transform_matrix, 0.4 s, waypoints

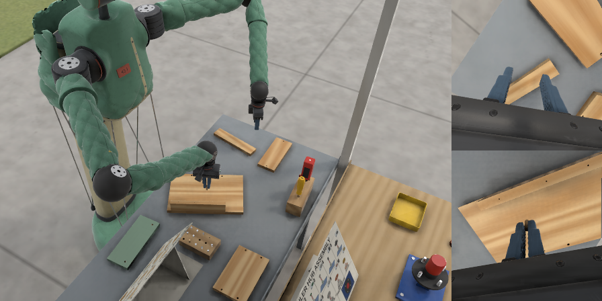R 591 -105 132, 0 -1 -100, -93 -38 0, 6. L 598 363 131, 1 -1 -100, 50 -87 1, 45. Base. Camera 1259 -1173 1612, -34 62 -71, 87 49 2
right matrix: 0.376 -0.927 -0.002 0.591 -0.927 -0.376 -0.006 -0.105 0.005 0.005 -1.000 0.132; gripper: 0.006
left matrix: 0.867 0.498 0.005 0.598 0.499 -0.867 -0.008 0.363 0.000 0.010 -1.000 0.131; gripper: 0.045
base: 0.000 0.000 0.000

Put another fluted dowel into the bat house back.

right matrix: 0.589 -0.808 -0.001 0.576 -0.808 -0.589 0.002 0.041 -0.002 0.000 -1.000 0.141; gripper: 0.000
left matrix: 0.867 0.499 0.006 0.598 0.499 -0.867 -0.008 0.364 0.001 0.010 -1.000 0.131
